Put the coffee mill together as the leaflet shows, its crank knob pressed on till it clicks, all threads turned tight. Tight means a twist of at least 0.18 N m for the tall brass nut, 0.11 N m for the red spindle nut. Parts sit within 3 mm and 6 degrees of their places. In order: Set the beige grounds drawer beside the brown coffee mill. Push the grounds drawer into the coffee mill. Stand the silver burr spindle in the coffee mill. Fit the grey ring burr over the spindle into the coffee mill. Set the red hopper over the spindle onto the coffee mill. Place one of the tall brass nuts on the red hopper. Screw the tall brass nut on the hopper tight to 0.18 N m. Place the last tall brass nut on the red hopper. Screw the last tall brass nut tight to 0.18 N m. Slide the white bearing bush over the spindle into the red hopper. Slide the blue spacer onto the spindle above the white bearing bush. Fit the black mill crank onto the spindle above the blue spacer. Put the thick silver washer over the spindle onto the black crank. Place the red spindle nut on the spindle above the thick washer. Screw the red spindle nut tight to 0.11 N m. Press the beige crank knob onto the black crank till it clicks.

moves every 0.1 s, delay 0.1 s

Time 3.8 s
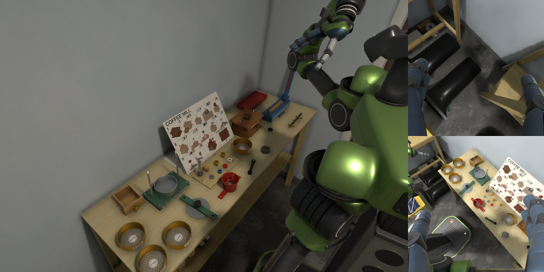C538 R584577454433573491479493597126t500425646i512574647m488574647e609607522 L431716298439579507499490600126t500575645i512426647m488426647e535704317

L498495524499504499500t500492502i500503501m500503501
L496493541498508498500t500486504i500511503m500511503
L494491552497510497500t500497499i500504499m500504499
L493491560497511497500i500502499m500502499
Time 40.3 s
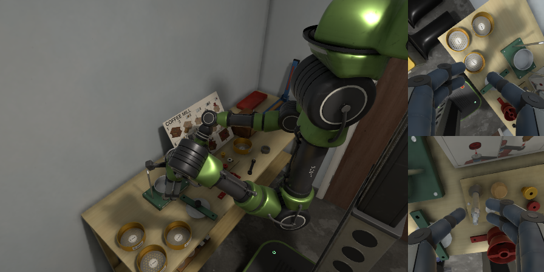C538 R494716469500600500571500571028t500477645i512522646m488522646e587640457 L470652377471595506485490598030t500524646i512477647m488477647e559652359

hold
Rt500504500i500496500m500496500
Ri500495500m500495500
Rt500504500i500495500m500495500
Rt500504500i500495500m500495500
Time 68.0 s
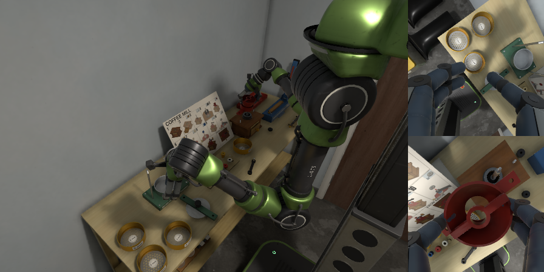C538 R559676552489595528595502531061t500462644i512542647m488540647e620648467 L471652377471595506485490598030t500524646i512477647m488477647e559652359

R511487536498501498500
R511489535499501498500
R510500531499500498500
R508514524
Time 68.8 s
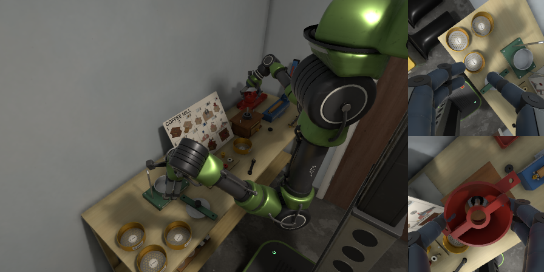C538 R565684571492597524595500530061t500462644i512542647m488540647e617642483 L471652377471595506485490598030t500524646i512477647m488477647e559652359

R500515498
hold
hold
R501499499
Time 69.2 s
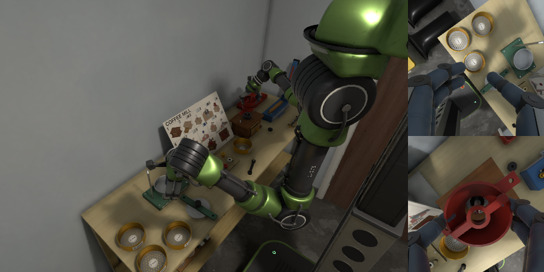C538 R565690570492597525595500530061t500462644i512542647m488540647e617643482 L471652377471595506485490598030t500524646i512477647m488477647e559652359

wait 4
R500497498
hold
hold
hold
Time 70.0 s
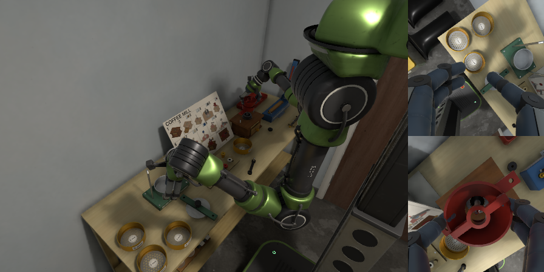C538 R565690570492597525595500530061t500462644i512542647m488540647e617643481 L471652377471595506485490598030t500524646i512477647m488477647e559652359

R500506499498501498500
R499513499497501496500
R499518500
R500519500499500497500
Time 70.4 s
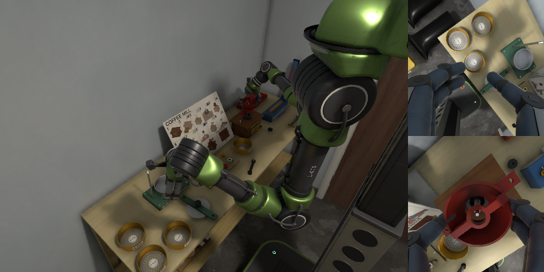C538 R564693570495597523596498530061t500462644i512542647m488540647e616642482 L471652377471595506485490598030t500524646i512477647m488477647e559652359

R501518499
R501515498
R501509498
hold
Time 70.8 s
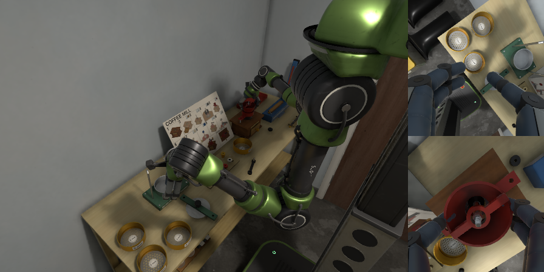C538 R564700570497598522595497530061t500462644i512542647m488540647e615642483 L471652377471595506485490598030t500524646i512477647m488477647e559652359

Rt500531493
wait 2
R500501499500500501500
R500503499
R500506499501501501500
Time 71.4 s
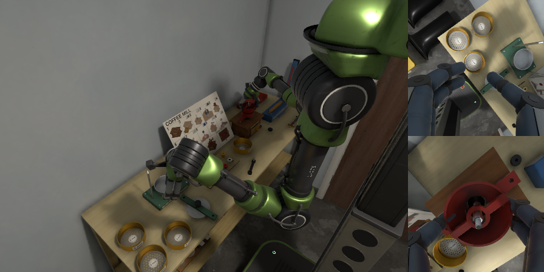C538 R564700570496597522595497530061t500462644i512542647m488540647e616642483 L471652377471595506485490598030t500524646i512477647m488477647e559652359

R500508499
R500510498
R500510498
R500507498
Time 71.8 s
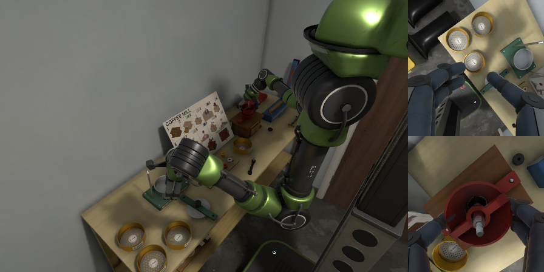C538 R564704570496597523596498529061t500462644i512542647m488540647e616642483 L471652377471595506485490598030t500524646i512477647m488477647e559652359

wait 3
Rt500516498i500484498m500485498
Rt500499500i500500501m500499500
Rt500499500i500501500m500501500
R500500499t500498500i500502500m500502500
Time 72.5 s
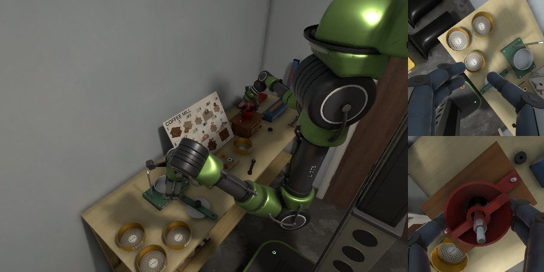C538 R564706570496597523596498529065t500461645i512543647m488541647e616642483 L471652377471595506485490598030t500524646i512477647m488477647e559652359

Rt500497500i500503500m500503500
Rt500491500i500507500m500507500
Rt500484500i500515499m500515499
R501499499t500487501i500510500m500511500
Ri500504500m500506500
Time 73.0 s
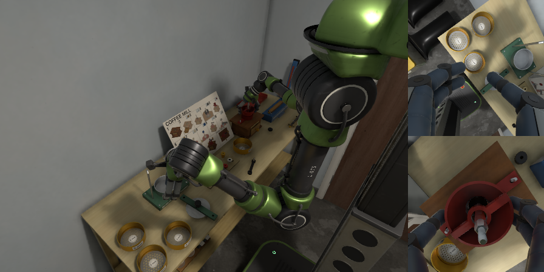C538 R564706570496597523596497529088t500448645i512554647m488552647e615642483 L471652377471595506485490598030t500524646i512477647m488477647e559652359

Ri500499500
R501495499
R501488498
R501479498
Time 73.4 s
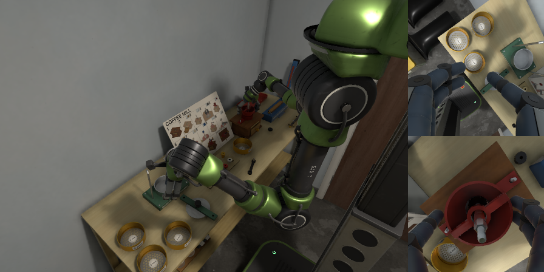C538 R564705570496597523596497529094t500444646i512555647m488555647e616642483 L471652377471595506485490598030t500524646i512477647m488477647e559652359

R501471498
R501470498
R501474498
R500483498
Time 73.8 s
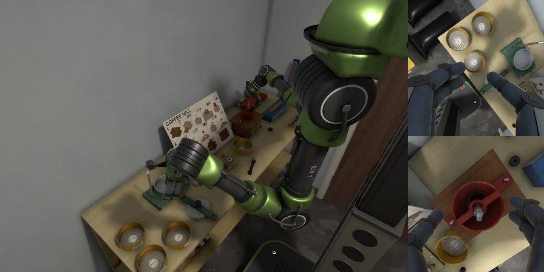C538 R564696570496597523596497529094t500444646i512555647m488555647e616642482 L471652377471595506485490598030t500524646i512477647m488477647e559652359

R500491499
R500496499
hold
hold
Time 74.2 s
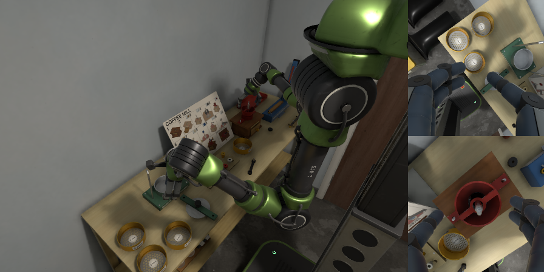C538 R564693569496597523596497529094t500444646i512555647m488555647e616642482 L471652377471595506485490598030t500524646i512477647m488477647e559652359

hold
R501489499t500508500i500493500m500492500
R500478497t500511500i500489500m500488500
R495467489501501502500t500511500i500489500m500489500
R488464477502503504500t500511500i500489500m500488500
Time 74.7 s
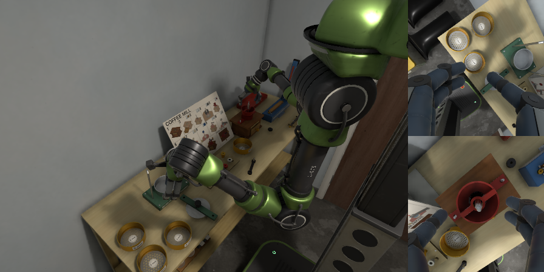C538 R564688569496597523596498529078t500452646i512548647m488547647e616642482 L471652377471595506485490598030t500524646i512477647m488477647e559652359

R480470462503505506500t500512500i500489500m500488500
R474479452504507508500t500512500i500488500m500488500
R470488446503508509500t500512500i500488500m500488500
R469495444502509509500t500507500i500492500m500494500
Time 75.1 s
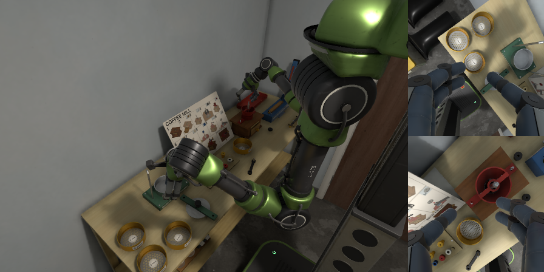C538 R556679556490596527597504522052t500465646i512535647m488534647e617646473 L471652377471595505485490598030t500524646i512477647m488477647e559652359

R469502444500508508500t500509498i500493499m500493499
R470509445499508508500t500504500i500497500m500497500
R471516448497507508500t500508498i500494499m500494499
R471521449496507507500t500516495i500487497m500487497
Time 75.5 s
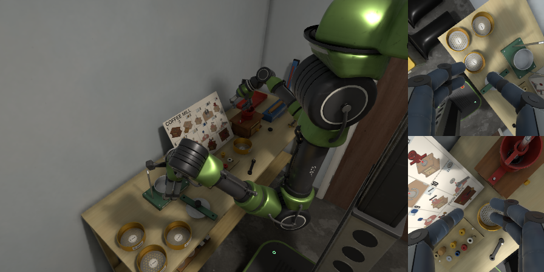C538 R544680537484594529598513512036t500474645i512527647m488526646e621650458 L471652377471595506485490598030t500524646i512477647m488477647e559652359

R472525450494507506500t500503499i500497499m500497499
R472528451494507505500t500494502i500502501m500503501
R473531452493507503500
R473533454492506500500
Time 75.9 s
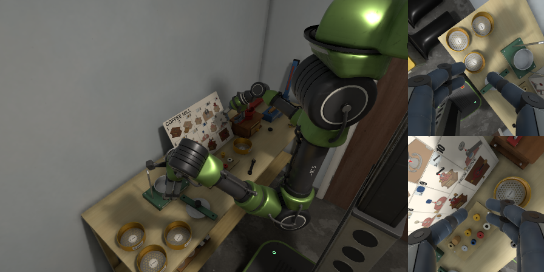C538 R534689520480595525598520502028t500478644i512523646m488523646e625652449 L471652377471595506485490598030t500524646i512477647m488477647e559652359

R474536456491506498500
R475539458491506496500
R476542460490506493500
R477543462489506492500
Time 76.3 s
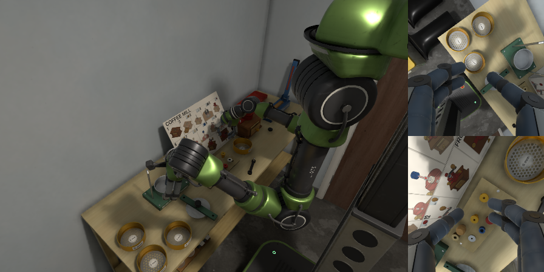C538 R524703504485598516598516492034t500474645i512524647m488525647e624652448 L471652377471595506485490598030t500524646i512477647m488477647e559652359

R478542464489505491500
R481539467490505492500
R485531473492504493500
R490522481495503495500
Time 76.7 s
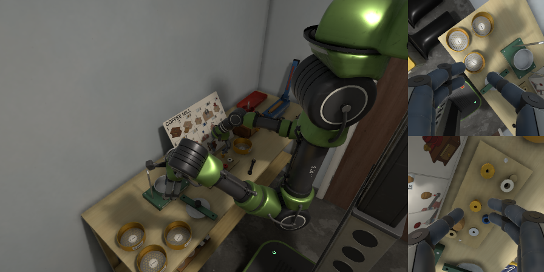C538 R517718492497600504599504485034t500474645i512524647m488525647e615650451 L470652377471595506485490598030t500524646i512477647m488477647e559652359

R494512489
hold
R501500498499500500500
hold
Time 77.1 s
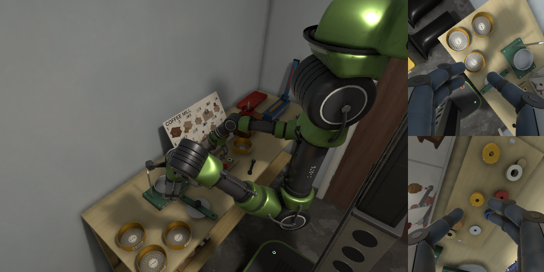C538 R514722488500600501598500483034t500474645i512524647m488525647e610649452 L471652377471595506485490598030t500524646i512477647m488477647e559652359

hold
R501511502
R501522504500500501500
R501528503
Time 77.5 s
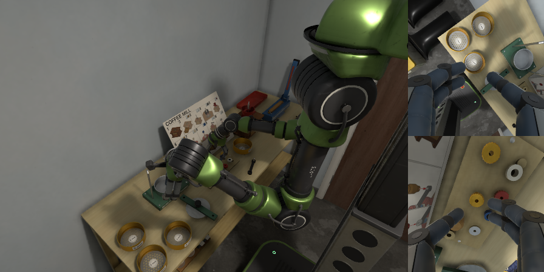C538 R514724488500600500598500483034t500474645i512524647m488525647e610649452 L471652377471595506485490598030t500524646i512477647m488477647e559652359

R501525502
R501516501
hold
hold
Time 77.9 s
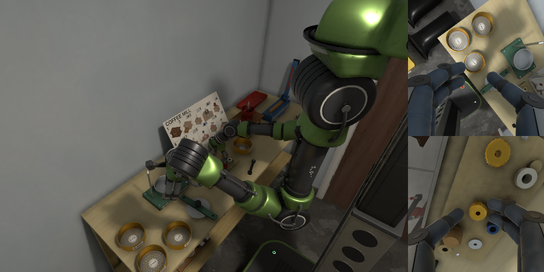C538 R514732489500600500598500483034t500474645i512525647m488525647e607648453 L470652377471595506485490598030t500524646i512477647m488477647e559652359

hold
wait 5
Rt500508500i500491500m500492500
R501500500t500502500i500499500m500499500
Rt500505499i500496499m500496499
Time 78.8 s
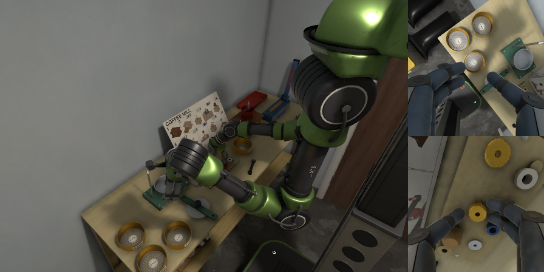C538 R514732489500600500598500483027t500477646i512521647m488522647e607648453 L471652377471595506485490598030t500524646i512477647m488477647e559652359

Rt500505500i500494500m500495500
Rt500505500i500495500m500495500
R501499500t500504500i500496500
Rt500501499i500499499m500499499
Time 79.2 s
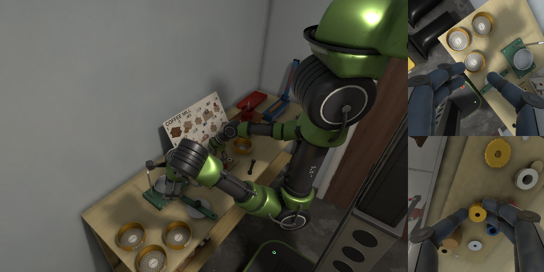C538 R514732489500600500598500483020t500481646i512517647m488519647e607648454 L471652377471595506485490598030t500524646i512477647m488477647e559652359

Rt500505498i500496498m500496498
Rt500509496i500493497m500493497
Rt500510496i500492497m500492497
R503493503500500501500i500493498m500492498
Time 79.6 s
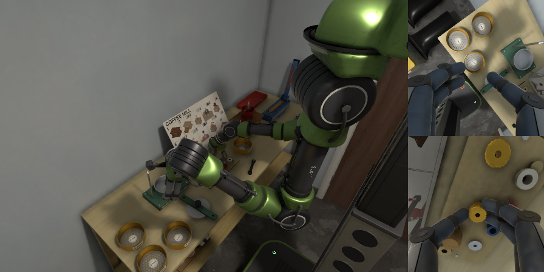C538 R514733489500600500598500483018t500483645i512516646m488518646e607648454 L471652377471595506485490598030t500524646i512477647m488477647e559652359

R506484507501500502500t500509497
R512472516503500504500
R518463526505500507500
R524457533507500509500
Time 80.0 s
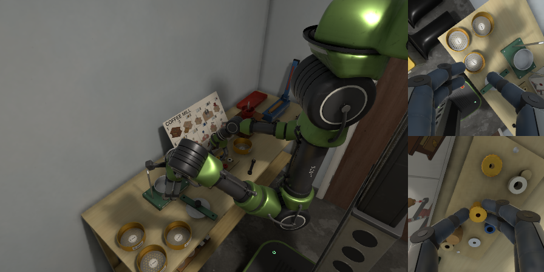C538 R517726492496600502598504483017t500483644i512516646m488519646e611649453 L470652377471596506485490598030t500524646i512477647m488477647e559652359

R527455537508500510500
R528454539508500510500
R528455540508500509500
R528457541508500507500
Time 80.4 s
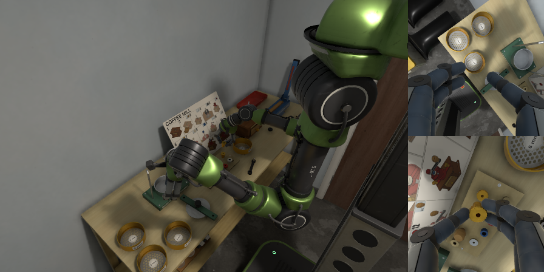C538 R526710506484598511597518484017t500483644i512516646m488519646e622652449 L471652377471595506485490598030t500524646i512477647m488477647e559652359

R528460543507500506500
R529462544507500504500
R530464546506500502500
R531466547506501500500
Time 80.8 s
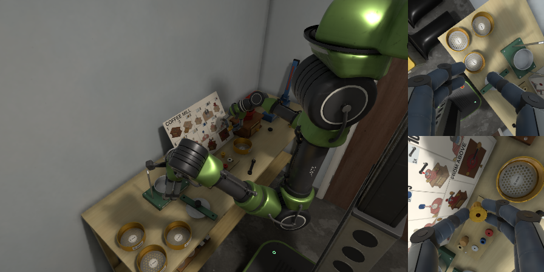C538 R535696521477595520596526486017t500483644i512516646m488519646e627652448 L471652377471595506485490598030t500524646i512477647m488477647e559652359

R532468549505501499500
R532470549504501498500
R532473550504501497500
R533475551503500496500
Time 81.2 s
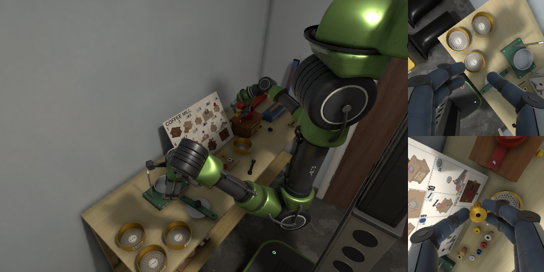C538 R546685538478594525596526486017t500483644i512516646m488519646e625652452 L471652377471595506485490598030t500524646i512477647m488477647e559652359

R534478552500500495500t500508498m500491497
R534483553497500493500
R534489555494501491500
R534494556490500490500
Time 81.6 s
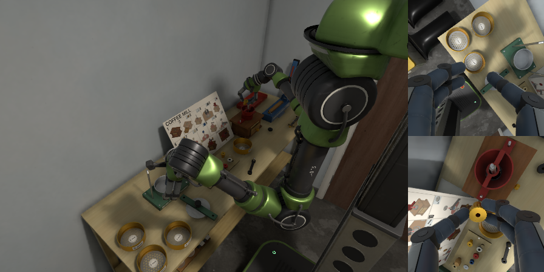C538 R558679557484596524597519486017t500483645i512516646m488518646e621649464 L471652377471595506485490598030t500524646i512477647m488477647e559652359

R534499557487500489500
R533506555485500489500
R532515552485500489500
R526527540488500491500
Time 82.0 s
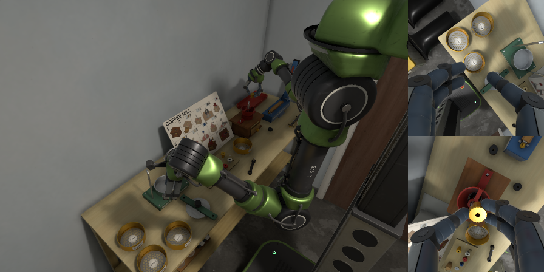C538 R570680577497600508599504484017t500483645i512516646m488518646e617641486 L471652377471595506485490598030t500524646i512477647m488477647e559652359

R517540524493500494500
R508544509
R503538501
R500525499
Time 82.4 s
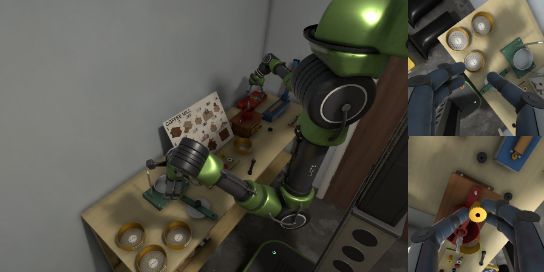C538 R576693586504600498599496485017t500483645i512516646m488518646e615631500 L471652378471595506485490598030t500524646i512477647m488477647e559652359

R500512498
hold
hold
R500499499
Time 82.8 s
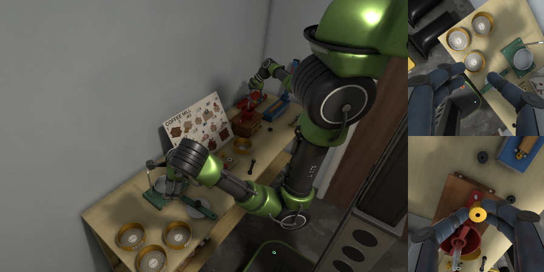C538 R576698585504600499599496484017t500483645i512516646m488518646e615631501 L471652377471595506485490598030t500524646i512477647m488477647e559652359

hold
R500505500499500501500
R500515501496500502500
R501522501495501503500
R501522500
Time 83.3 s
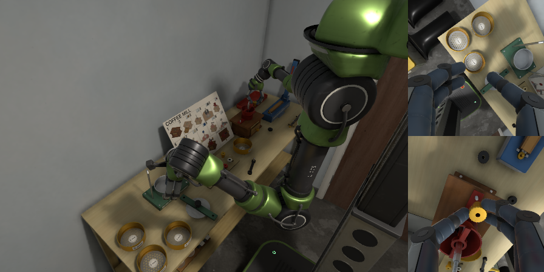C538 R576700586503600498599497485017t500483645i512516646m488518646e615629502 L471652377471595506485490598030t500524646i512477647m488477647e559652359

R501516499
R501508498
R501502498500500500500
hold
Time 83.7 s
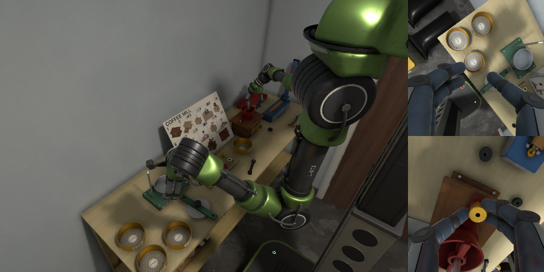C538 R576707586501600494599498484017t500483645i512516646m488518646e615626506 L471652378471595505485490598030t500524646i512477647m488477647e559652359

hold
hold
R500503499500503500500
R500506499500506500500
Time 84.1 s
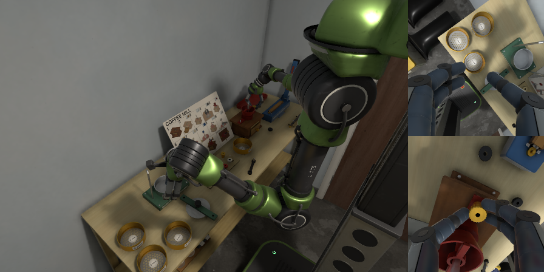C538 R576707586501600494599498484017t500483645i512516646m488518646e615626506 L471652377471595506485490598030t500524646i512477647m488477647e559652359

R500505499500512500500
R501502498500517500500
R501500499501520500500
R500500499500521500500
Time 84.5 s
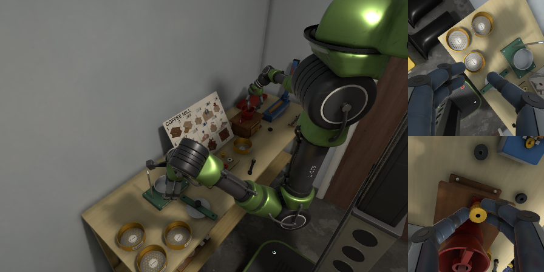C538 R577709586500600494595498469017t500483645i512515646m488519646e615627504 L471652377471595506485490598030t500524646i512477647m488477647e559652359

R500500499500519500500t500506498i500496499
R500500499500516500500t500507497i500495499
Rt500508497m500490497
hold
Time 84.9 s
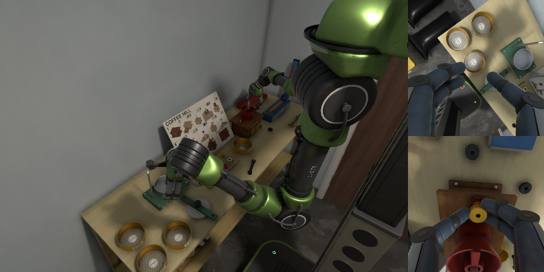C538 R577709586499600494586498449017t500483645i512515646m488519646e615631500 L471652377471595506485490598030t500524646i512477647m488477647e559652359

Ri500494498
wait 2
Rt500504498i500497499m500495498
Rt500501500i500500501m500499500
Rt500498500i500502500m500501500
Rt500497500i500503500m500502500
Rt500496500i500504500m500503500
Rt500494500i500507500m500506500
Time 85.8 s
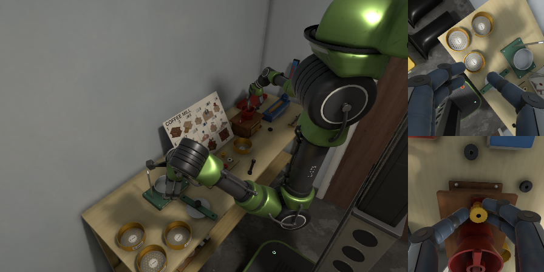C538 R577709586499600494585498447021t500482645i512518646m488521647e615632500 L471652377471595506485490598030t500524646i512477647m488477647e559652359

Rt500494501i500507500
Ri500505500m500502500
Ri500502500
R501498499500501500500
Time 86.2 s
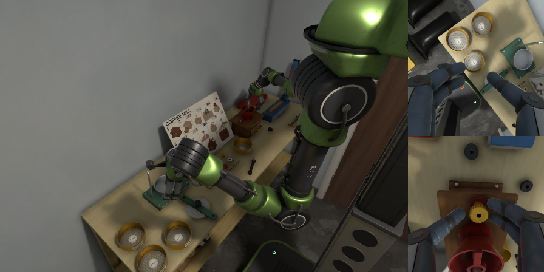C538 R576709586499600494585498447033t500475645i512525647m488526647e615632499 L471652377471595506485490598030t500524646i512477647m488477647e559652359

R499498494502501500500t500499500
R497498485505501500500
R499499479506500500500
R505498478
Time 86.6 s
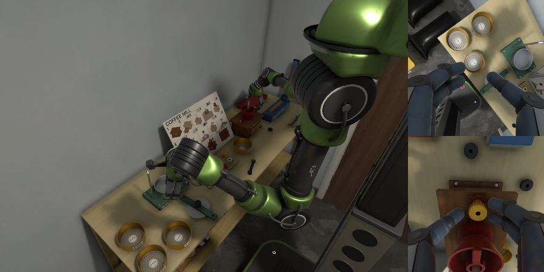C538 R576709585499600496584499446034t500474646i512525647m488525647e616634496 L471652378471595505485490598030t500524646i512477647m488477647e559652359

R511498488502500500500
R515499504
R516500517
R518500525
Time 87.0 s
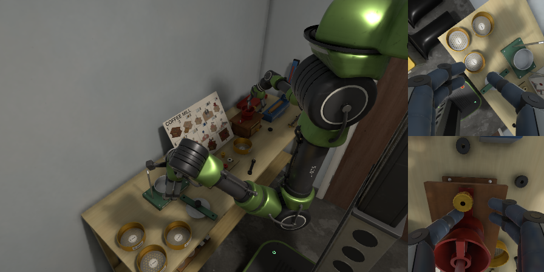C538 R578709580499600500584501446036t500473646i512525647m488525647e618639489 L471652377471595506485490598030t500524646i512477647m488477647e559652359

R514500526t500505499
R503500522t500508499
R491498517t500506499
R483497514t500501500
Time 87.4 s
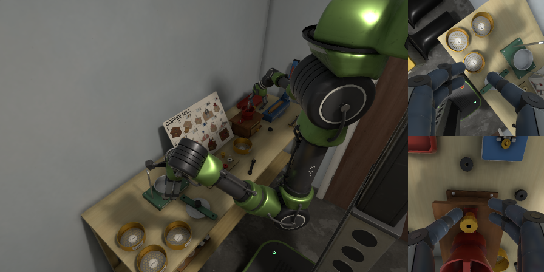C538 R582709588499600500584501446035t500473646i512525647m488525647e618634497 L471652378471595506485490598030t500524646i512477647m488477647e559652359

R480498504
R480498491
R482499478
R481499471m500494499
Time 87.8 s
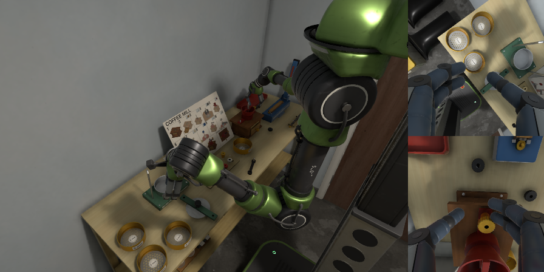C538 R577709591500600500584500446036t500475646i512525647m488531648e615630502 L471652378471595506485490598030t500524646i512477647m488477647e559652359

R488499473m500489498
R498499475m500491498
R510499480i500491499m500498500
R518500485
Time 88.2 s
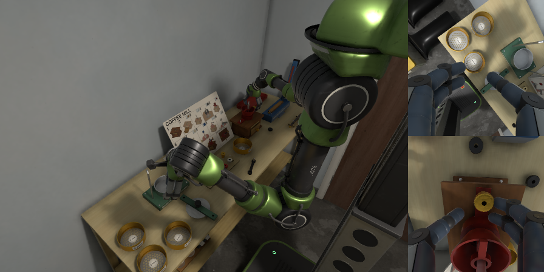C538 R572709583499600500584501446035t500474646i512529647m488524646e615636493 L471652377471595505485490598030t500524646i512477647m488477647e559652359

R522500495i500498500m500502501
R521500507
R519499518i500501500m500501500
R518499525
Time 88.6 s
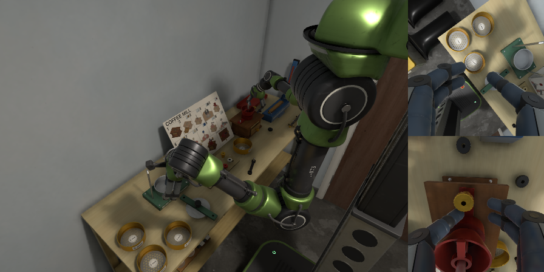C538 R578709580499600500584501446034t500473646i512524647m488524647e618639489 L471652377471595506485490598030t500524646i512477647m488477647e559652359

R514499526
R502500522t500508498
R490499517t500506499
R482498513t500501500
